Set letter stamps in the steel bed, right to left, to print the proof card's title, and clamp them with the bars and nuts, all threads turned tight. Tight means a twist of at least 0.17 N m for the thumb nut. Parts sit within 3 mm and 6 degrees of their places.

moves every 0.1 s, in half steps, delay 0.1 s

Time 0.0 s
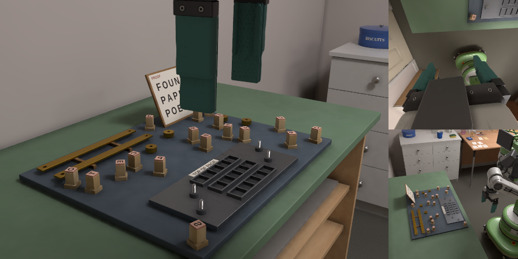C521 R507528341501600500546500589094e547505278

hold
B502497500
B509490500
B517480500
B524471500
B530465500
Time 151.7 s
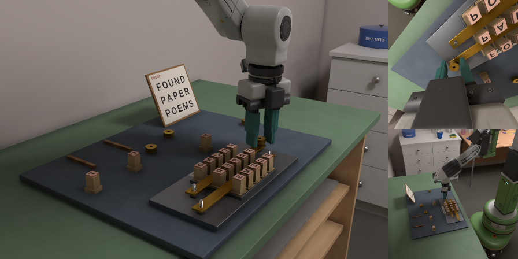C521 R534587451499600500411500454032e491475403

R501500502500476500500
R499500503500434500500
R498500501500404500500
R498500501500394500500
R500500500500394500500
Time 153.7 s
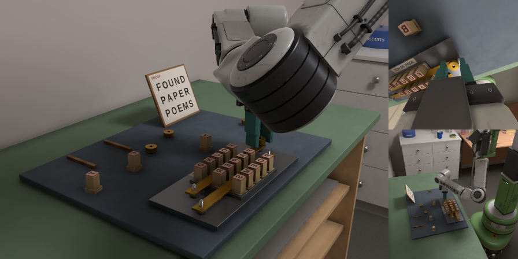C521 R534587451501600500570500571032e526532368

R500498500500394500500e529526501
R502498499500394500500e508506499
R500500500500394500500e499500498
R500500500502394499500e499498498
R500500500501392497500e508506499
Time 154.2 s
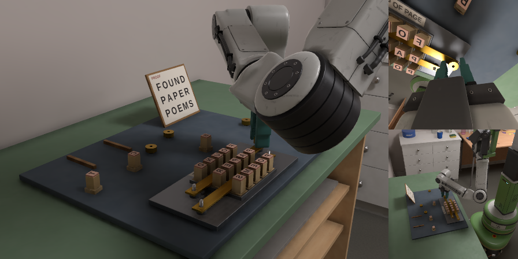C521 R534587451500600500480500598032e533539368

R500498500499392498500e512508502
R500500500500394500500e512508502
R500500500500394500500e532524504
R500500500502416499500
R501498502500458500500
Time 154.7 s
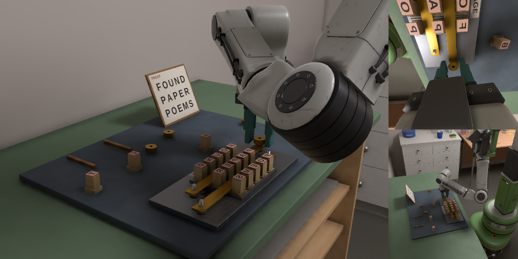C521 R534587451501600501408500540032e537542369

hold
hold
hold
R500500500500500500468
hold
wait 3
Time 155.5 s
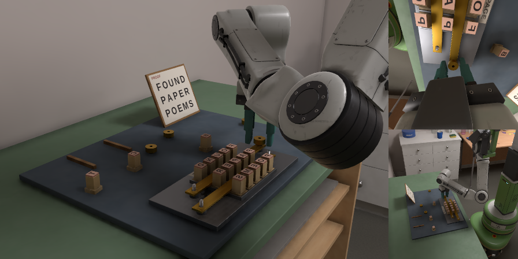C521 R534587451500600500405500530032e541545370

hold
hold
hold
R500500500500524500500
R500500500500566500500
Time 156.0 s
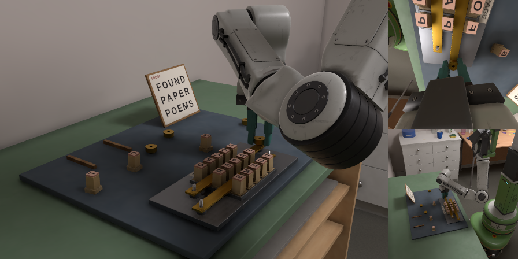C521 R534587451500600500405500530022e541545370

R500500500501596502500e428444490
R500500500501606502500
R500500500501606502500
R500500500500606500500
R500500500501608502500e431430512
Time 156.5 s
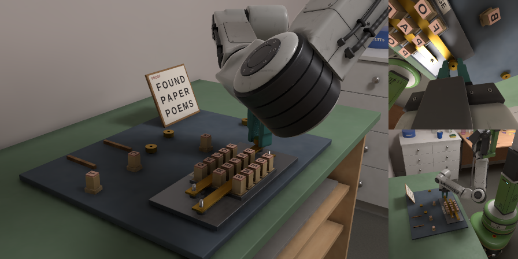C521 R534587451501600500455500589022e525532368

R500500500501608502500
R500500500501606502500
R500500500501606502500
R500500500501608502500
R500500500501608502500e452432536
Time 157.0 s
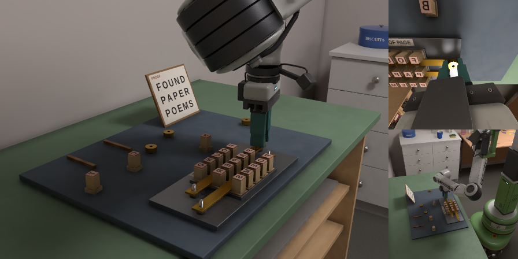C521 R534587451501600500549500587022e509515373

R500500500501606502500
R500500500501606502500
R502500499501606502500
R502500499499606503500
R502500499499606503500e471438554
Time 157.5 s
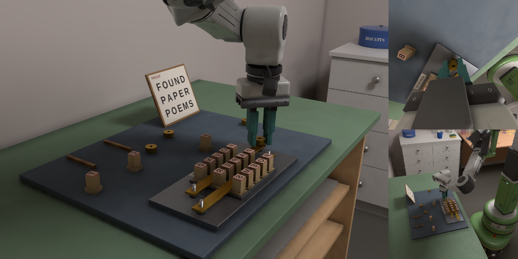C521 R533587451500600500600500508022e498498382

R503498501500608500500
R503498501500608500500
R503498501500606500500
R502498499500606500500e488442562
R502498499501606502500e493454553
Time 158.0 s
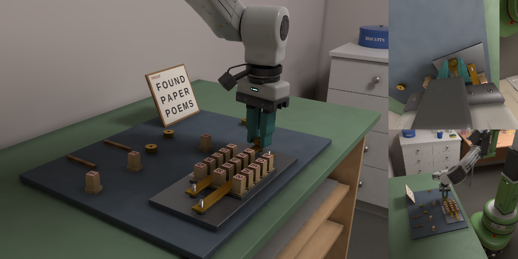C521 R533587451500600500562500421022e492482396

R502498499501608502500e498476531
R503498501500608500500e499494509
R502498499500606500500e502502499
R502498499500606500500e500498500
R504498498500606500500e498498496
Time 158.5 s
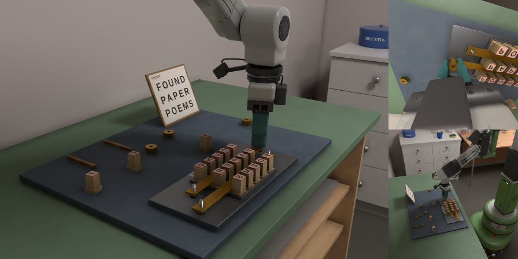C521 R533587451499600500469500405022e491476403

R504498498501606502500e501500502
R504498498501584502500e499500498
R502498499500542500500
hold
hold
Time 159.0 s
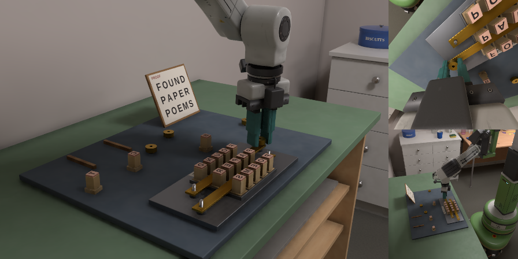C521 R533587451499600501412499453022e491475404

R502498499499500498510
hold
hold
hold
hold
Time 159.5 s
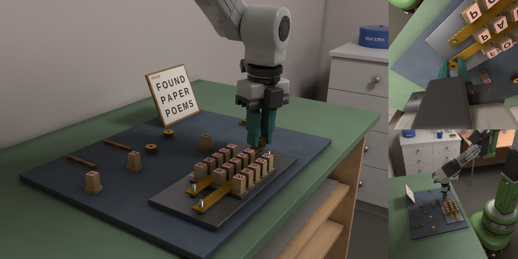C521 R533587451500600500411500454026e491475404

hold
R500500500500492500500
R500500500500456500500
R500500500500416500500
R499500498500396500500
